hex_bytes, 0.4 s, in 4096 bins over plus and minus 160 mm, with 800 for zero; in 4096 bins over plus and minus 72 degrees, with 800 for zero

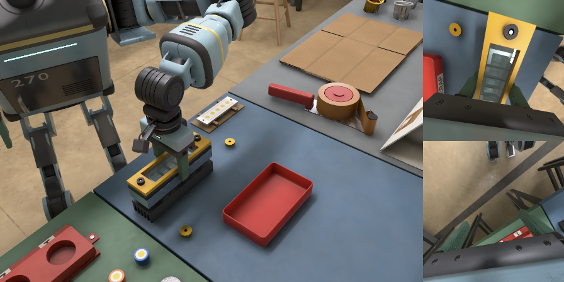R -514 558 633, 0 100 0, 91 0 40, 110. L -120 642 647, 0 100 1, -76 -1 65, 58. Base. Camera 715, -4 66 75, 100 5 0

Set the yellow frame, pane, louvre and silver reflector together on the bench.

8008008008008008000007F280463380080080090C800800800
